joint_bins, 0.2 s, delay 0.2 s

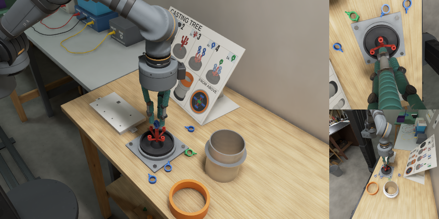R joints 56 -3 43 77 -20 71 -13, 410 -479 987, -1 1 -100, -86 -51 0, 22. Torso joints 805. Base. Camera 6 -960 1575, 50 56 -66, 75 -66 1

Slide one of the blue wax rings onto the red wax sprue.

128 128 129 127 128 128 128 44 128 128 128 128
